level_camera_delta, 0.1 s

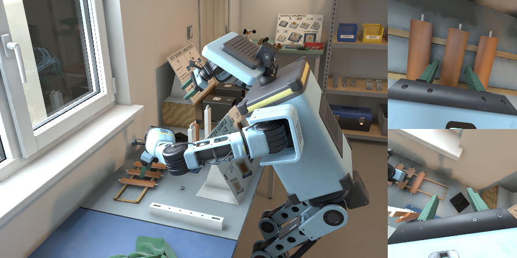R -62 596 1729, -73 67 12, -18 -36 91, 69. L -250 883 1472, -32 94 11, 30 0 95, 63. Base. Camera 914, -1 42 91, 100 3 0

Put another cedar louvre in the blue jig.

R500500500 L497510501500500500500 B500500500
